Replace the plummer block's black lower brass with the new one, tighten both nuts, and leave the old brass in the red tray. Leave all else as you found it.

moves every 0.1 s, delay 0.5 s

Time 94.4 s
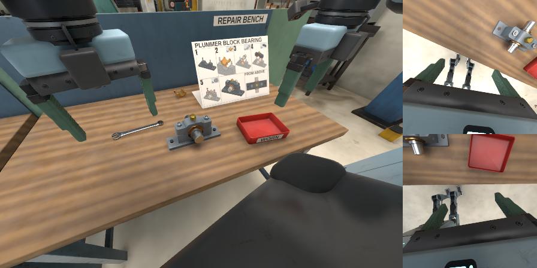C545 R551538322500600501583499556110e621503294 L460538298501600500583499556110e410499242 E466545

hold
B501500497
B503500490
B506501480
B509501469
B512502459
B514502451
B516502444
B519501437
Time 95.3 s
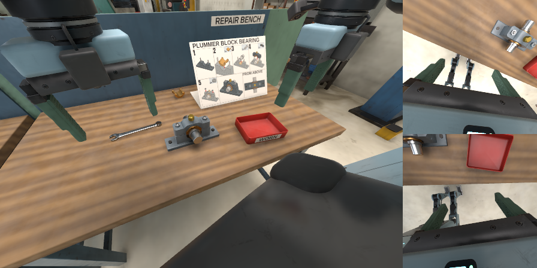C545 R551538322500600501583499556110e620503295 L460538298501600500583499556110e410499241 E466545

B520501431
B521502426
B522502423
B523502422
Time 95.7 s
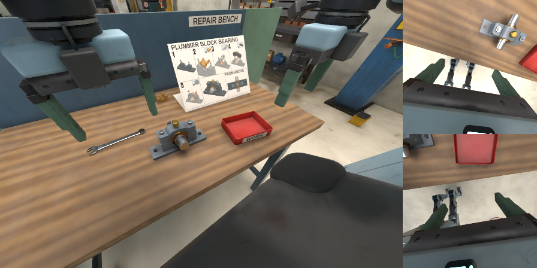C545 R551538322500600501583500556110e620503296 L460538298501600500583499556110e410499239 E466545

B523502422
B523502423
B522502425
B520502429
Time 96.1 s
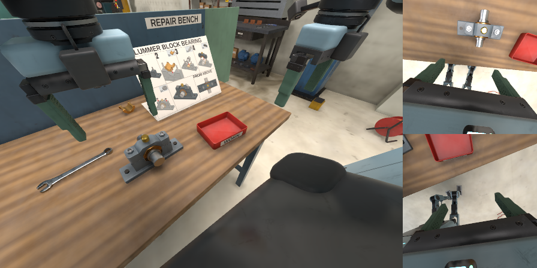C545 R551538322500600501583500556110e619503296 L460538298501600500583499556110e410498238 E466545

B519501434
B517501441
B515502448
B513502456
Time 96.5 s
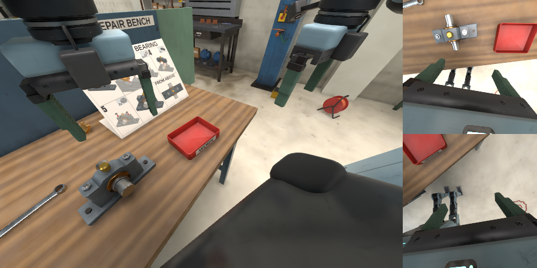C545 R551538322500600501583500556110e619503296 L460538298501600500583499556110e410498238 E466545

B510501465
B507501475
B504500484
B502500494
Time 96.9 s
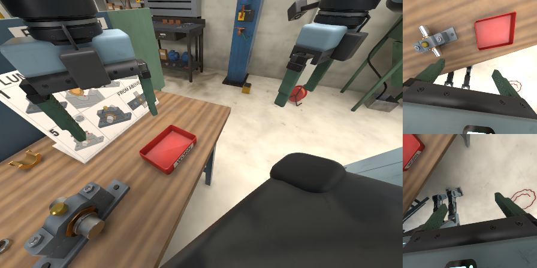C545 R551538322500600501583500556110e620503295 L460538298501600500583499556110e410498239 E466545

hold
hold
hold
hold
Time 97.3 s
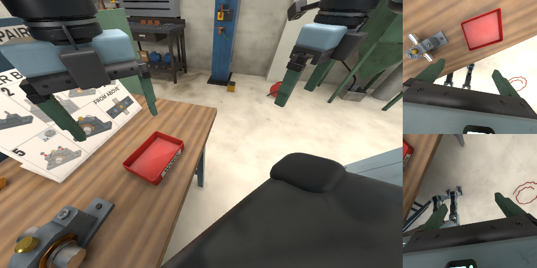C545 R551538322500600501583500556110e620503294 L460538298501600500583499556110e410498241 E466545

E502500
E516500
E542501
E574501
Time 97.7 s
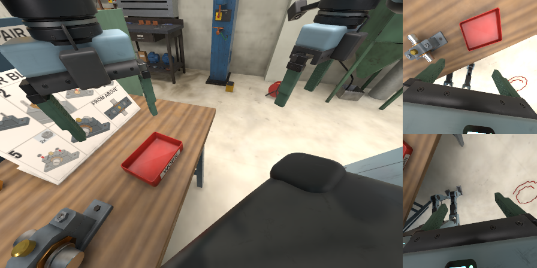C545 R551538322500600501583500556110e621503294 L460538298501600500583499556110e410499242 E466545

E605502
E630502
E646502
E654502
E651502
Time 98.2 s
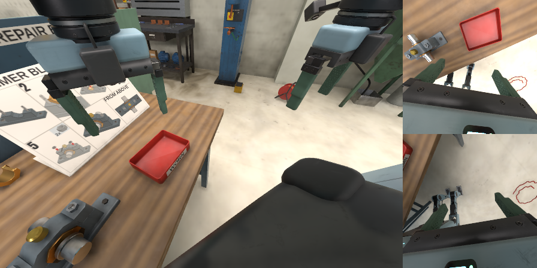C546 R560538316500600501588500547110e627503281 L467538301501600500588499547110e411498251 E472546

E639502
E618502
E589501
E555501
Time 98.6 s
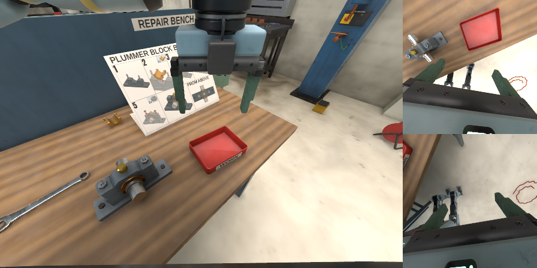C546 R596537269501600501600500493110e633502205 L509538307501600499600499493110e435498294 E504546

hold
hold
hold
hold
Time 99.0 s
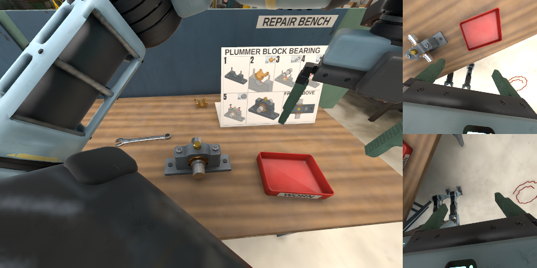C547 R600537208501600500579500438110e595502133 L549537287500600499579499438110e481498318 E538547

hold
hold
L494504505500517500460
L488509510500535500460
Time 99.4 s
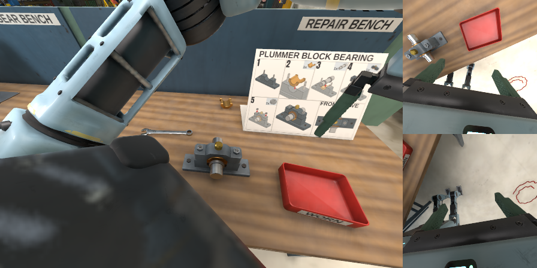C547 R596537194501600500569500428110e581502121 L556537280500600499569499428110e493498320 E546547

L484512514500544501460e491517519
L483512515500547501460e488517520
L483512514500548500460e489518519
L483512514500548500469e488516517
L483512514500549501500e483508515
L483513514500549501500e484509514
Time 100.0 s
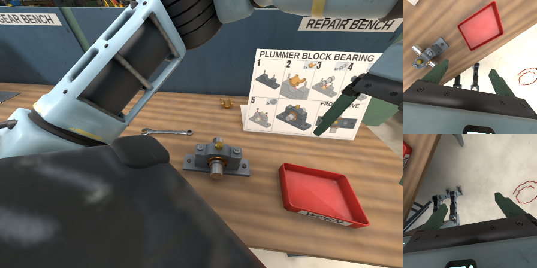C547 R596537194501600500569500428110e580502121 L554539282500600499548499412087e491501323 E546547

L483512514500549501500e485512514
L483512515500548501500e482508513
L483512515500548500500e480508513
L483512514499549500500e483515513
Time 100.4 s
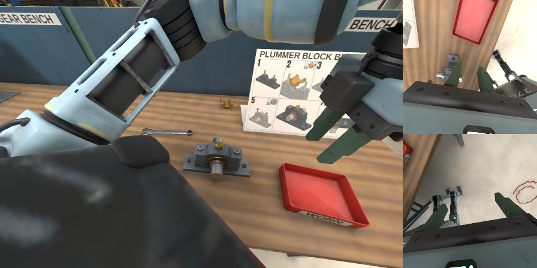C547 R596537194501600500569500428110e580502121 L546545288500600500478500402029e486509332 E546547

L484512514499549501500e482513512
L484513515500549500500e480508510
L483512514500549500500e480510510
L483512514500549500500e481515510
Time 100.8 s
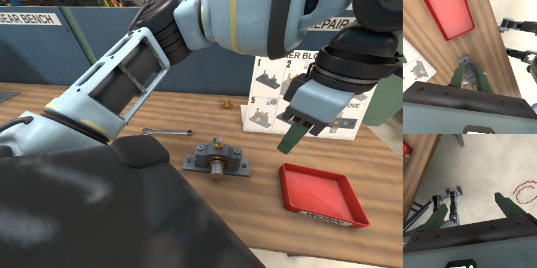C547 R596537194501600500569500428110e580502121 L539550295499600500418499443027e478513338 E546547

L484513514500548500500e483518509
L486515512500547500500e484518508
L490517509500542500500
L494518505500533500500
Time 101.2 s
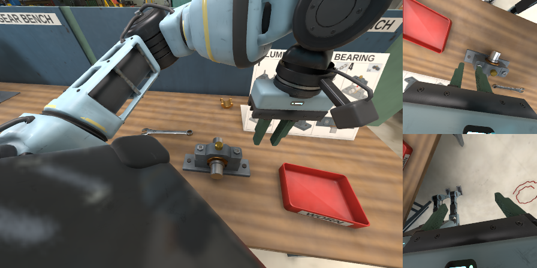C547 R596537194501600500569500428110e580502121 L531556301500600500401500514027e470518343 E546547

L497514502500519500500
L499508501
L500503500500501500500
hold
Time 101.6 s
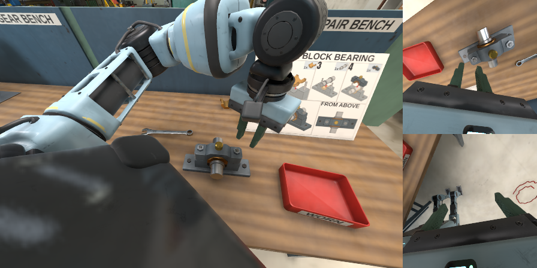C547 R596537194501600500569500428110e581502121 L524562307500600500436500576027e462525347 E546547

L500500500
hold
hold
hold
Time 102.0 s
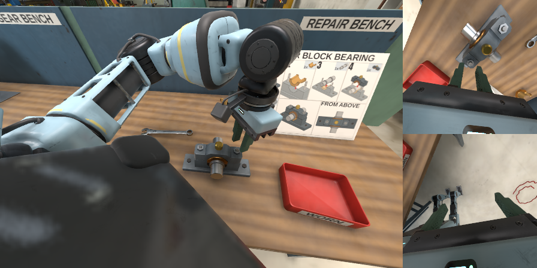C547 R596537194501600500569499428110e580502121 L523568309500600500463500593027e460530348 E546547

hold
L500505500500498500494
L500510500500496500500
L499513500
L499514500499498500500
L500512500
L500508500
